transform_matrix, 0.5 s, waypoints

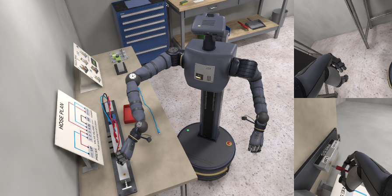R 781 -249 946, 51 -70 -50, 81 59 0, 0, tips 16 36 106, 19 56 109, 7 45 62, -10 44 56, -22 42 51. L 201 363 659, 0 0 -100, -100 -1 0, 15, tips 15 -32 124, 21 -62 125, 4 -62 126, -12 -63 122, -28 -65 109. Base. Camera 1201 335 1936, -61 -45 -66, -49 86 -13
right matrix: -0.295 0.811 0.506 0.781 0.408 0.586 -0.700 -0.249 -0.864 0.000 -0.504 0.946; gripper: 0.000; thumb: 0.016 0.036 0.106; index: 0.019 0.056 0.109; middle: 0.007 0.045 0.062; ring: -0.010 0.044 0.056; little: -0.022 0.042 0.051
left matrix: 0.005 -1.000 -0.001 0.201 -1.000 -0.005 -0.001 0.363 0.001 0.001 -1.000 0.659; gripper: 0.015; thumb: 0.015 -0.032 0.124; index: 0.021 -0.062 0.125; middle: 0.004 -0.062 0.126; ring: -0.012 -0.063 0.122; little: -0.028 -0.065 0.109
base: 0.000 0.000 0.000

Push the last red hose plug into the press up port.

right matrix: -0.296 0.810 0.506 0.781 0.409 0.586 -0.700 -0.244 -0.863 0.000 -0.504 0.933; thumb: 0.019 0.048 0.100; index: 0.021 0.044 0.102
left matrix: 0.006 -1.000 -0.001 0.201 -1.000 -0.006 -0.001 0.363 0.001 0.001 -1.000 0.659; thumb: 0.015 -0.031 0.125; ring: -0.013 -0.063 0.122
